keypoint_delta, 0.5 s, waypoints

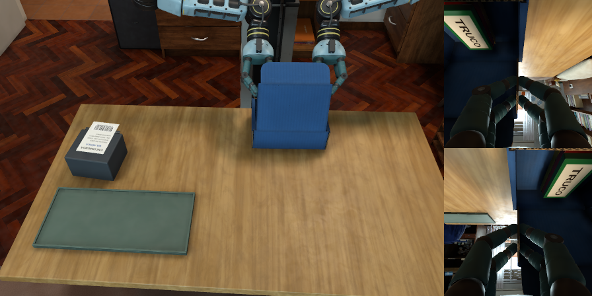R 81 647 824, -3 61 -79, 100 0 -3, 0, tips 18 -6 131, 19 7 131, -19 7 131, -19 -6 131. L 267 646 815, -4 61 -79, 100 -1 -6, 0, tips 19 6 130, 19 -8 130, -19 -8 131, -19 5 131. Base. Camera 802, -2 73 69, 100 2 0

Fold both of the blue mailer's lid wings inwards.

R508594555491395454491394452t500516492i500477487m500476486r500523487 L496594555506396454506394453t500486492i500522487m500524487r500477486 B500500500
